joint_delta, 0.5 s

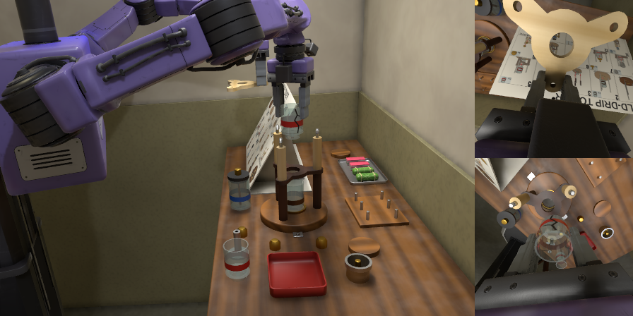R joints 111 18 75 76 77 105 -19, 554 -45 289, 1 0 -100, 67 -74 1, 51. L joints 127 34 49 75 93 99 -21, 591 256 312, 0 0 -100, 31 95 0, 29. Torso joints 756. Camera 173 -906 541, 25 90 -36, 95 -29 -7

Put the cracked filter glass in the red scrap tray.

R516808456792444465500495 L500501500501500500500486
